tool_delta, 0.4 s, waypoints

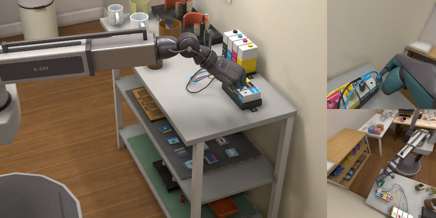R 244 997 1492, 40 85 34, 78 -12 -62, 0, tips 15 37 121, 16 61 122, 7 32 70, -8 28 64, -17 31 57. Base. Camera 1105, 0 59 80, 100 1 0

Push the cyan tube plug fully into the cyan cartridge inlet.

R512501518500522521500t503515494i502486496m500500500r500500499l500500501 B500500500
